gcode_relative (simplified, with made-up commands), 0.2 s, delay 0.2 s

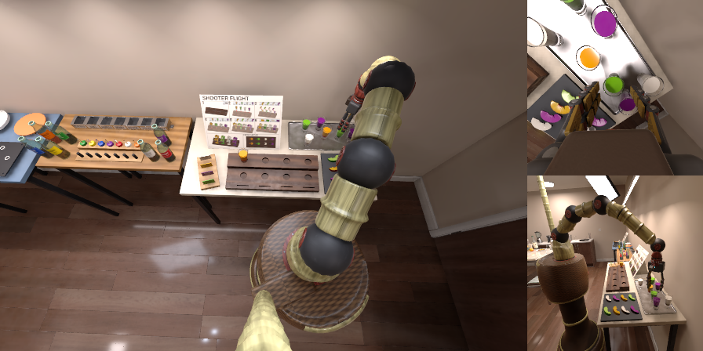R 558 -527 133, 1 0 -100, 49 -87 1, 64. Camera 37 160 1021, 40 -16 -90, -37 -93 0

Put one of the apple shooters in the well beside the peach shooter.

G91 G1 X-0.7 Y0.6 Z-3.5
